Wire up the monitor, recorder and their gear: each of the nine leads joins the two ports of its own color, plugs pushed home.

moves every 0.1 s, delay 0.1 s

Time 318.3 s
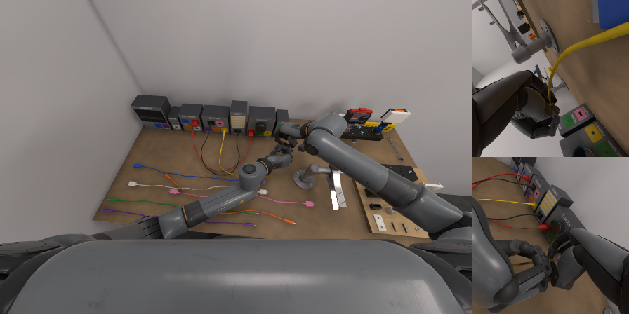C557 R549636352494600503445494583000t515535607i525554609m506545564r486542557e615587255 L548634343524519595403497525000t520464624i524442625m506453618r488467568e437619261 E500558

Rt506510496i499488492 Lt500489497i499507498m500497502
Lt501489496i499510497m500496503
Lm500496503
Lt502489496m500495503
Lm500495503
Rt505508497i499491494
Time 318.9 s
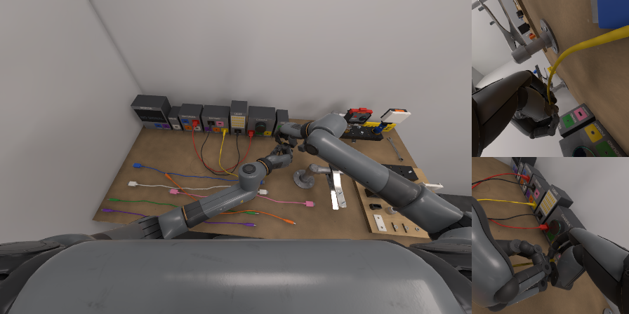C557 R549636352494600503445494583000t515535607i525554609m506545564r486542557e615587255 L548635343524519595403497525000t520462624i524443626m506451620r488467568e437619261 E500558

R498499499t502503499i500497498
Rt500499500i500501500
R499498499t500498500i500501500 L501498501
R499498499t501498500i500502500
R499498499t501497500i500502500 L500498501
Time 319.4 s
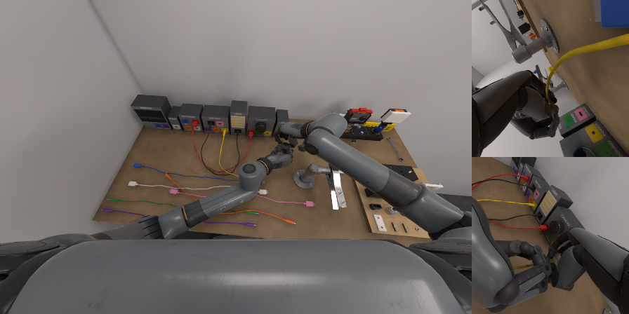C557 R549635352494600503445494583000t513534607i525555609m506545564r486542557e615587255 L548634343524519595403497525000t520461624i524442626m506451620r488467568e437619261 E500558

R499498499t502494500i501508500m500500502r500499502
R500493500t503487502i501513500m500499505r500499505
R504486500t505483501i501512500m500498507r500499505
R516479495t506485501i501508500m500499507r500499506
R527476488t505489499m500500506r500499505
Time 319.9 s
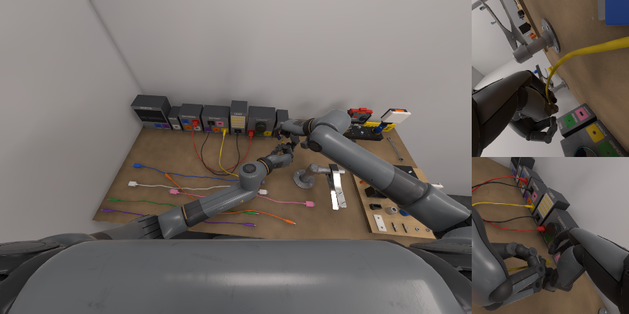C557 R550631352494600503445494583020t516520608i526569609m506543569r487541561e616585255 L548634343524519595403497525000t520461623i524442626m506450621r488467568e437618261 E500558

R530479485t501500500r500499504e516475478
R526485486t499506500 L500499499500499501500
R516492491t498507500m500500501r500500501 L496498503499496503500
R507497497r500500501 L491497508499492505500
R502500500 L485498516498485510500
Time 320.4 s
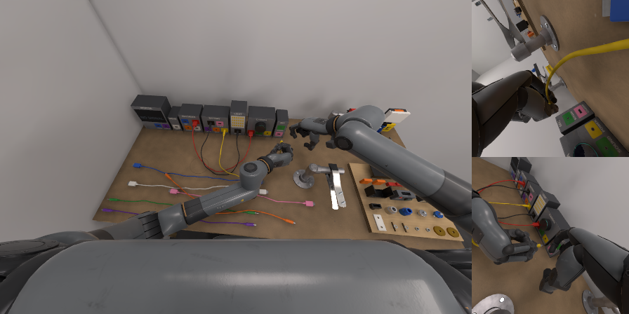C557 R563622346494600503445494583021t518520608i526571609m506543574r487540566e623574246 L546633345519521596402494521000t520461623i524442626m506449621r488467568e436618264 E500558

R501501500 L482501522497480514500
L485511526497482513500
R500501500 L490522528498487509500
L495526525499493504500
R499501500 L498525520
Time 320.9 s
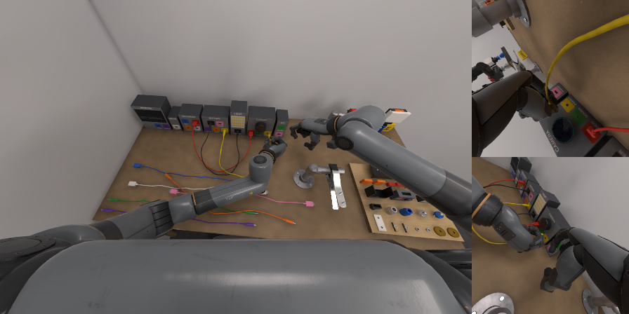C557 R563623346494600503445494583019t517521608i526571609m506543574r487540567e623573245 L538640358488525596403475494000t520461623i524442626m506449621r488467568e442615271 E500558

L500517512500500500500
L501508505
hold
L500501500
R500500500
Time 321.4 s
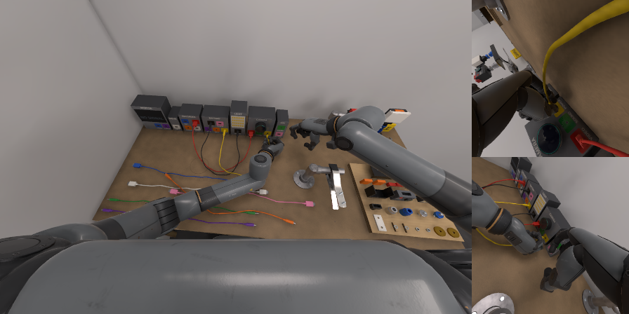C557 R563623345494600503445494583019t517521608i526571609m506543574r487540567e623573245 L539646362487525596403475493000t520461623i524442626m506449621r488467568e446614273 E500558

hold
Lt501502501i500504498m500502498
Lt501503501m500504497
R500500500 Lt501503501m500505496
hold
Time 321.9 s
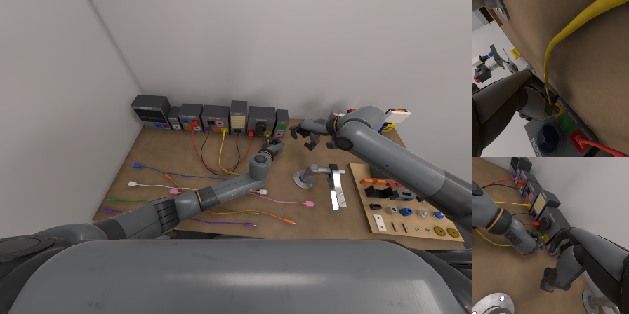C557 R563623345494600503445494583019t517521608i526571609m506543574r487540567e623573245 L539646362487525596403475494000t520464624i524443625m506452618r488467568e446614273 E500558

Lt500497500i500503499m500501499
Lt499494499m500497502
Lt499491497i500503498m500494504
hold
Lt500498499m500498502
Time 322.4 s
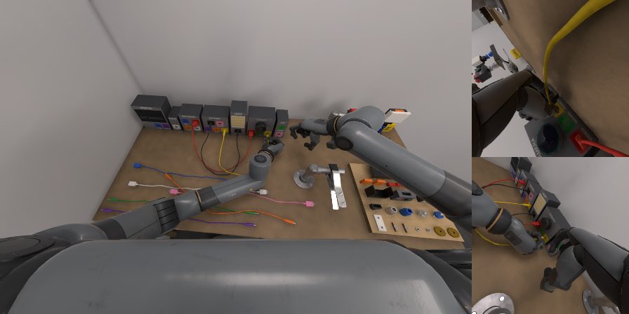C557 R563623345494600503445494583019t517521608i526571609m506543574r487540567e623574245 L539646362487525596403475494000t520462624i524443625m506451619r488467568e446614273 E500558

hold
Lt501500500m500500502
hold
Lt501497499i500504498
Lt501496499m500498501
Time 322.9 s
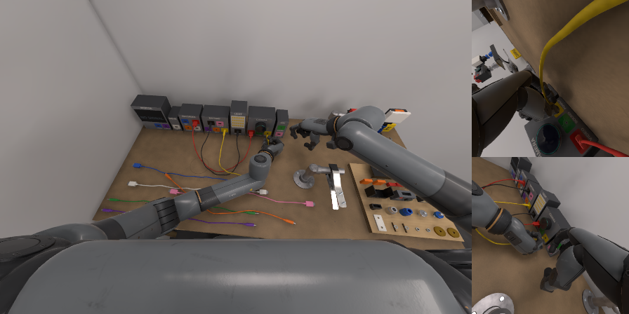C557 R563623345494600503445494583019t517521608i526571609m506543574r487540567e623574245 L539646362487525596403475494000t520464624i524443624m506452620r488467568e446614273 E500558

R499499500500499500500
R497497500500496500500 L499499500500501500500
R494494500500492500500 L499499500500502501500
R488488500500486500500 L499500500501505502500
R484485499500482500500 L499500500501507502500
